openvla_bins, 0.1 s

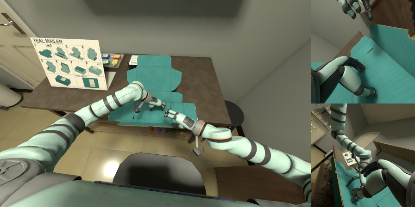R 67 76 484, -50 10 86, -62 -74 -28, 44, tips 13 11 104, 18 67 105, 3 68 105. L 7 36 623, 2 53 85, -99 10 -3, 55, tips 12 -5 104, 18 -73 106, 4 -73 105. Base. Head 6 50. Camera 558, -1 -54 -84

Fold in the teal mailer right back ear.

140 120 140 125 131 124 138 128 128 128 128 128 128 128 128 128 128 128 128 128 128 128 123 128 128 128 128 128 128 128 128 128 128 128 128 128 128
